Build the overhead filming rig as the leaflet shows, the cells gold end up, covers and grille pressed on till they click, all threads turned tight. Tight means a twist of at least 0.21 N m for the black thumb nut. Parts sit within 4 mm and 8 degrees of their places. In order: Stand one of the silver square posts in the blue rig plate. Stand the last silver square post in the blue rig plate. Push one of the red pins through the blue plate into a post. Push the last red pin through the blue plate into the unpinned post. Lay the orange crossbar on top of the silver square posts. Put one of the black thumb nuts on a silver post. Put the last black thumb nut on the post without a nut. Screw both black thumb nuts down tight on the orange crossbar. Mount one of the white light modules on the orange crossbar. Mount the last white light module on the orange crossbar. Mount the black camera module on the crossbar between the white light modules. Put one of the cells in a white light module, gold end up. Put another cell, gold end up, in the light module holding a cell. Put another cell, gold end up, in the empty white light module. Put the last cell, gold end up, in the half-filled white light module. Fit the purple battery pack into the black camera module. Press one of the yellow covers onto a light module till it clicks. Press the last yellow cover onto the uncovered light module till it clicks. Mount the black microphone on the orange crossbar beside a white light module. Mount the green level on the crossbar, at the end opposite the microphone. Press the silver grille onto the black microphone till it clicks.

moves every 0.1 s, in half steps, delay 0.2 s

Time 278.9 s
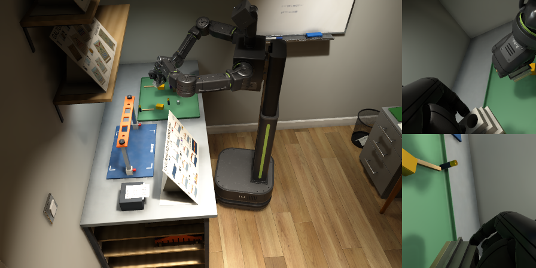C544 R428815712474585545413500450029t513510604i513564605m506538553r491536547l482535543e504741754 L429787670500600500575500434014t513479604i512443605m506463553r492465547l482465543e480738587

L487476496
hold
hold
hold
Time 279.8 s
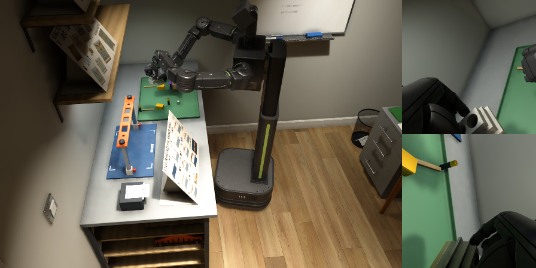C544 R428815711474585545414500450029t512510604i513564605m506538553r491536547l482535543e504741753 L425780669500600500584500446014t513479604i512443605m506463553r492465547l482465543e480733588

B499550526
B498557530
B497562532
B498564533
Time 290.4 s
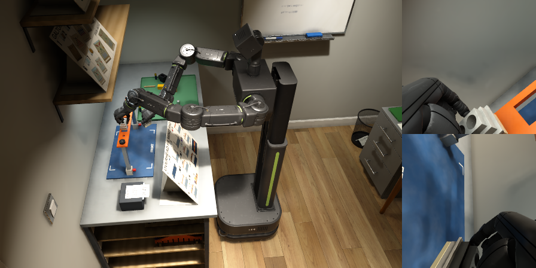C544 R417815609464585537428500431029t512510605i513564605m506538553r491536547l482535543e481741668 L398775561499600502600501507014t513479604i512443605m506463553r491464547l482465542e488734523

L506502502484502497500
L506502502486502497500
hold
L504498500
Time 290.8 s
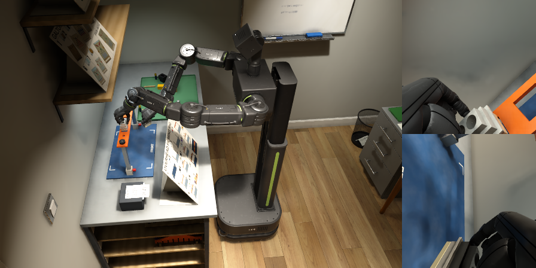C544 R417815609464585537428500431029t512510605i513564605m506538553r491536547l482535543e481741668 L399776561501600494600500506014t513479604i512443605m506463553r491464547l482465542e487734526

hold
hold
hold
hold
hold
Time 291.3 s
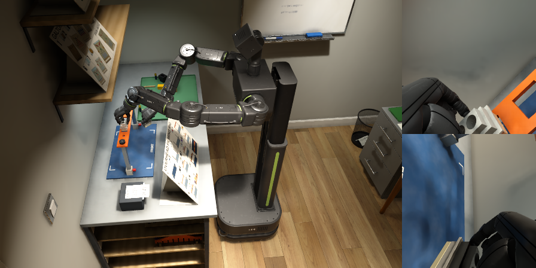C544 R417815609464585537428500431029t512510605i513564605m506538553r491536547l482535543e481741668 L399776561501600492600499505014t513479604i512443605m506463553r491464547l482465542e487734527

L502500500
L502504498
L502508500
L504508498
L504508500
L504510498
L504512500
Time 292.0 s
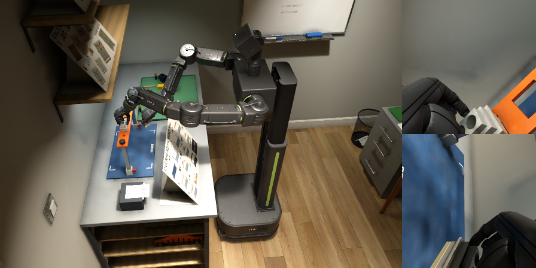C544 R417815609464585537428500431029t512510605i513564605m506538553r491536547l482535543e481741668 L398777561501600492600499505014t513479604i512443605m506463553r491464547l482465542e487734527

L504514500
L504512500
L504512498
L504512498
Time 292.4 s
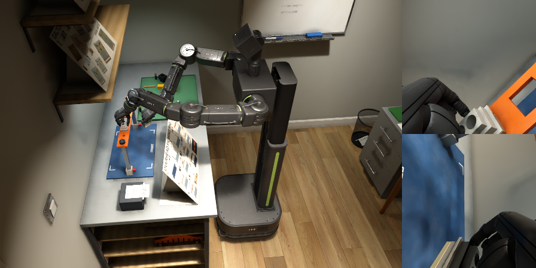C544 R417815609464585537428500431029t512510605i513564605m506538553r491536547l482535543e481741668 L398779561501600492600499505014t513479604i512443605m506463553r491464547l482465542e487735527

L504514500
L504510500
L504506500
hold
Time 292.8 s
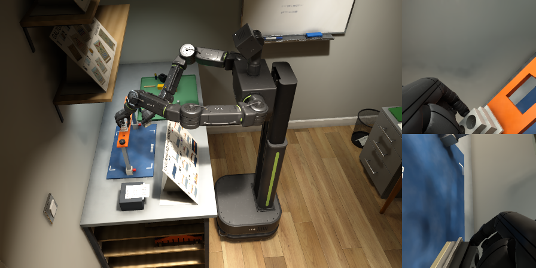C544 R417815609464585537428500431029t512510605i513564605m506538553r491536547l482535543e481741668 L398781561501600492600499505014t513479604i512443605m506463553r491464547l482465542e487736527

hold
L504500500500502500500t500489497i502511497
Lt500495499i501505499
Lt500501500i500499500
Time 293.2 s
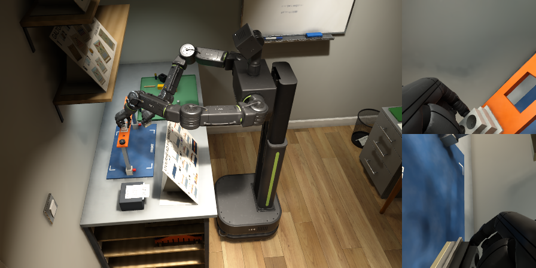C544 R417815609464585537428500431029t512510605i513564605m506538553r491536547l482535543e481741668 L398782561501600492600499505014t513479604i512443605m506463553r491464547l482465542e487737527

L504498500500500502500t500501500
Lt500502500i500498500
R504494498502498500500 L504494500500498500500t500502500i500498500
R510472495511490493500 L504480500t500505500i500496500
R517444489519482487500 L504466502i500496500m500501504r500500501l501502502
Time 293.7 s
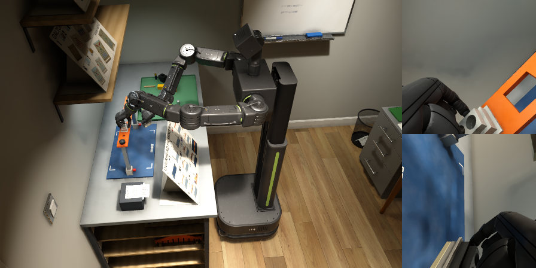C544 R417815609464585537428500431029t512510605i513564605m506538553r491536547l482535543e481741668 L398782561501600492600500505017t512482604i512441605m506463553r491464547l482465542e487737526

R519410483525470482500 L504454502i500496500m500501506r500502505l500501504
R515386479525462482500 L506446500m500501506r500501504l500501504
R505368478521456483500 L519444487m500500505r500501505e509468487
R493360478515454487500 L534446472r500501504l500500503
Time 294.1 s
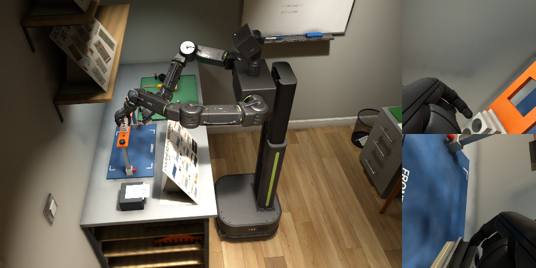C544 R419808608465584541434509425029t512510605i513564605m506538553r491536547l482535543e481735667 L398778562501600492600499505023t512486604i512436605m506464557r491465549l482467544e487735527

R482358477507450490500 L549456457
R472360476498446494500 L555466450500500500500m500500501r500500502
R457366477486442499500 L551476451l501500501
R443380478478438503500 L541482463
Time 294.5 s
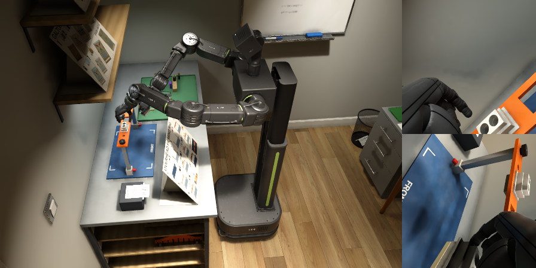C544 R418788604461583541455522413029t512510605i513564605m506538553r491536547l482535543e484723666 L402770559501600492600500505024t512486604i512435605m506464562r491466554l481467548e489730522

R425420483470438504500 L526488478l501500501
R417464486468444506500t502515498 L515494489
R422510493472458506500
R438540496480474507500e479572458
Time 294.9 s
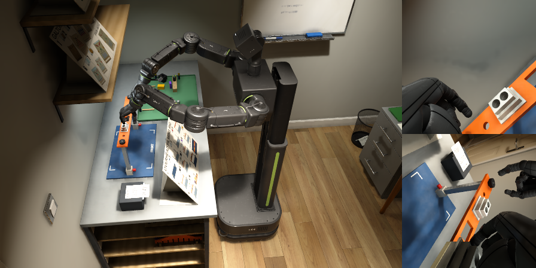C544 R410768599452586519486513402029t512510605i513564605m506538553r491536547l482535543e484725668 L409767552500600492600500505024t512486604i512435605m506464562r491466555l482467549e493727512

R464552500490486505500e488552471
R486546501
R500530500
hold
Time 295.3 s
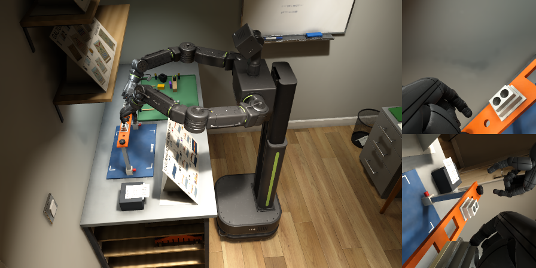C544 R398772598449586498504500400029t513510605i513564605m506538553r491536547l482535543e480736662 L409767552501600492600499505024t512486604i512435605m506464562r491466555l482467550e494727511

hold
hold
hold
hold
